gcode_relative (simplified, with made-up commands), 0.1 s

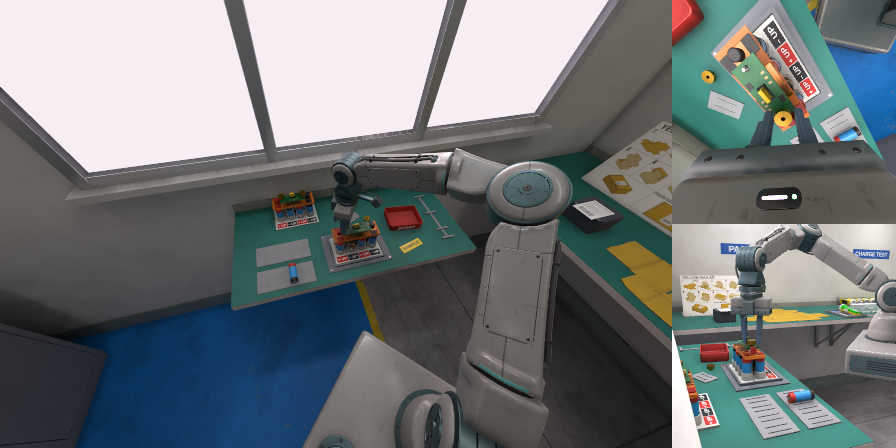R 404 416 126, -1 1 -100, -97 -26 0, 31. Base. Head 32 50. Camera -11 191 693, 55 34 -76, 53 -85 0

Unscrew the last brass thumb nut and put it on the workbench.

G91 G1 X0.1 Y-0.6 Z0.3 A-0.1 B0.1 C-11.9 S30.5
